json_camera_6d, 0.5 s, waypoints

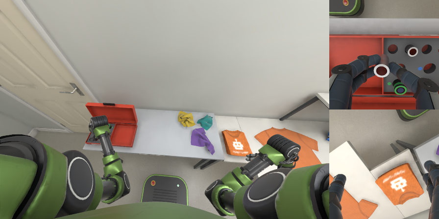R 557 313 622, 0 59 81, -87 -40 29, 126, tips 0 -75 146, 12 74 147, -12 74 147. L -441 196 816, 1 59 81, -99 -12 10, 13, tips 0 15 145, 12 -14 147, -12 -17 146. Base. Camera 881, 0 -59 -81
{"right": {"position": [0.557, 0.313, 0.622], "rotation": [-0.497, 0.701, -0.511, -0.868, -0.403, 0.291], "gripper": 0.126, "thumb": [0.000, -0.075, 0.146], "index": [0.012, 0.074, 0.147], "middle": [-0.012, 0.074, 0.147]}, "left": {"position": [-0.441, 0.196, 0.816], "rotation": [-0.159, 0.799, -0.579, -0.987, -0.123, 0.101], "gripper": 0.013, "thumb": [0.000, 0.015, 0.145], "index": [0.012, -0.014, 0.147], "middle": [-0.012, -0.017, 0.146]}, "base": [0.000, 0.000, 0.000]}

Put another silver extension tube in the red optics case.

{"right": {"position": [0.557, 0.313, 0.622], "rotation": [-0.497, 0.701, -0.511, -0.868, -0.403, 0.291], "gripper": 0.126, "thumb": [0.000, -0.075, 0.146], "index": [0.012, 0.074, 0.147], "middle": [-0.012, 0.074, 0.147]}, "left": {"position": [-0.547, 0.202, 0.825], "rotation": [-0.078, 0.805, -0.589, -0.997, -0.064, 0.045], "gripper": 0.000, "thumb": [0.000, 0.001, 0.139], "index": [0.012, -0.002, 0.142], "middle": [-0.012, -0.004, 0.142]}, "base": [0.000, 0.000, 0.000]}
